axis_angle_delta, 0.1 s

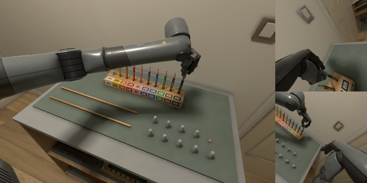R 565 -279 332, 0 1 -100, 92 38 0, 96, tips 17 -13 122, 29 106 123, 6 107 125, -18 107 121. L 753 43 199, 5 4 -100, -96 26 -4, 12, tips 16 -34 124, 25 -60 125, 6 -63 125, -13 -42 58. Base. Camera 209 -131 562, 56 46 -69, 66 -75 4

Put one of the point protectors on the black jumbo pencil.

right position: 0.0 0.0 0.0
left position: -2.5 -2.0 1.3; rotation: 0.25 0.94 -0.24 0.1; gripper: 2.9; thumb: 0.0 1.1 -0.1; index: 0.1 -1.1 0.0; middle: 0.0 -1.1 0.0; ring: 0.0 0.1 0.5
base: 0.0 0.0 0.0
